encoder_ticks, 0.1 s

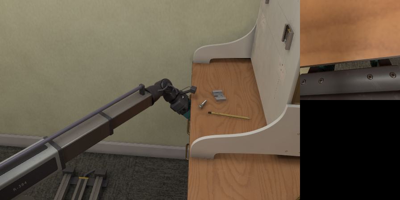R joints 37 206 206 -40 -64 -117, 696 -625 87, 0 -73 -69, -100 0 0, 60. Torso joints 330. Camera -578 -586 1051, 81 10 -58, 11 -99 -1
2473,206,206,1591,1320,713,60,330

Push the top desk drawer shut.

2466,204,204,1583,1315,718,94,330
